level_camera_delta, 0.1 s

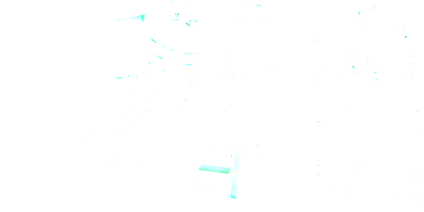R 317 223 1094, 0 100 0, 79 0 62, 128. L 33 274 737, 0 100 0, -83 0 56, 30. Base. Camera 403, 0 36 93, 100 -1 0

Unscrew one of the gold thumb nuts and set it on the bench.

R500500500 L501500500500504500505 B500500500
